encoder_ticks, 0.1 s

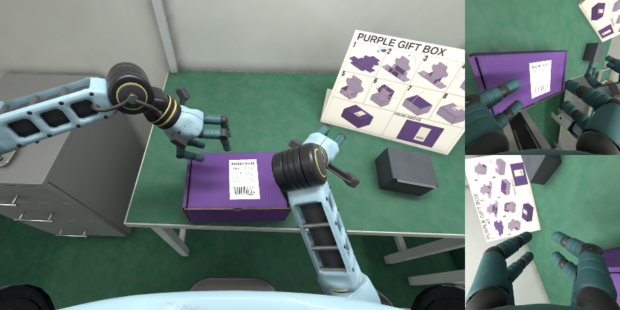R joints -5 2 -30 132 130 99 49, 431 -218 193, 59 -52 -62, -47 40 -79, 30, tips 19 -23 131, 19 23 131, -19 23 131, -19 -23 131. L joints 72 51 -80 116 -87 59 -30, 423 41 208, 3 -58 -81, -1 -81 58, 60, tips 19 38 120, 19 -38 120, -19 -39 121, -19 38 120. Torso joints 754. Base. Head 0 57. Camera 123 1 641, 54 0 -84, 0 -100 0
1995,2069,1711,3555,3532,3179,2605,30,19,-23,131,19,23,131,-19,23,131,-19,-23,131,2870,2625,1136,3371,1060,2717,1710,60,19,38,120,19,-38,120,-19,-39,121,-19,38,120,754,0,0,2048,2049,2697

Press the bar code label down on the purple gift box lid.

1996,2069,1711,3554,3533,3179,2605,30,19,-23,131,19,23,131,-19,23,131,-19,-23,131,2872,2675,1155,3388,1100,2737,1674,60,19,38,120,19,-39,121,-19,-39,120,-19,39,120,754,0,0,2048,2049,2697
